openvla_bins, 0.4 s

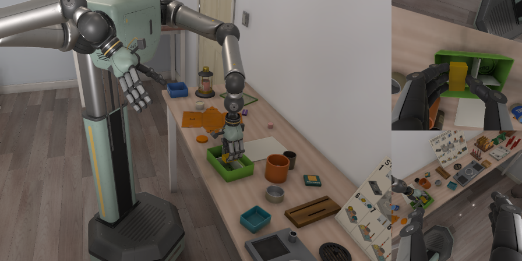R -123 -111 992, 65 72 24, -27 53 -80, 126, tips 0 -75 145, 23 74 147, 0 74 147, -23 74 147. L 141 97 1429, -1 86 50, -43 -46 78, 31, tips 0 25 145, 23 -23 146, 0 -23 146, -23 -22 147. Base. Camera 903, 1 -86 -51

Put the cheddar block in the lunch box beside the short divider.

128 128 128 128 128 128 255 128 128 128 128 128 128 128 128 128 128 128 128 127 153 144 128 128 128 32 128 128 128 128 128 128 128 128 128 128 128 128 128 128 128
